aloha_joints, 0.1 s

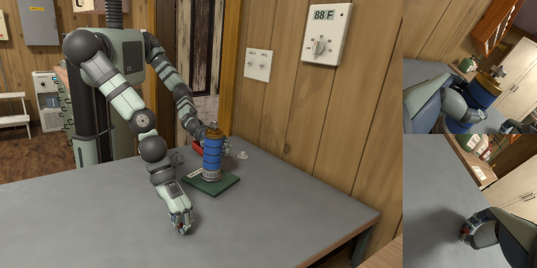R joints 107 50 21 78 19 12 -28, 549 -489 12, 0 1 -100, 87 -50 0, 9, tips 13 29 104, 20 51 105, 5 49 105, -9 36 47. L joints 46 -5 99 60 -22 7 -45, 556 -243 125, 14 -99 -3, -99 -14 -1, 52, tips 13 -7 104, 17 -71 105, 4 -71 105, -10 -70 102. Torso joints 806. Base. Camera 752 -983 470, -29 88 -37, 95 32 4
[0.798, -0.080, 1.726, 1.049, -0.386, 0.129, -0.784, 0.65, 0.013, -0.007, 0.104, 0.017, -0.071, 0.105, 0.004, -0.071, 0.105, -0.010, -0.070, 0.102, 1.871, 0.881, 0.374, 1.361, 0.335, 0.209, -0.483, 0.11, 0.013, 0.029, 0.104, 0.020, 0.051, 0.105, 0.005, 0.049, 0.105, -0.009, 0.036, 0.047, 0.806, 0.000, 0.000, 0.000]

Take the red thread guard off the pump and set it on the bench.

[0.799, -0.080, 1.726, 1.049, -0.384, 0.130, -0.783, 0.46, 0.014, -0.027, 0.102, 0.017, -0.061, 0.105, 0.004, -0.066, 0.104, -0.010, -0.067, 0.101, 1.867, 0.881, 0.373, 1.361, 0.331, 0.210, -0.484, 0.10, 0.013, 0.028, 0.104, 0.020, 0.051, 0.106, 0.005, 0.049, 0.105, -0.009, 0.036, 0.047, 0.805, 0.000, 0.000, 0.000]
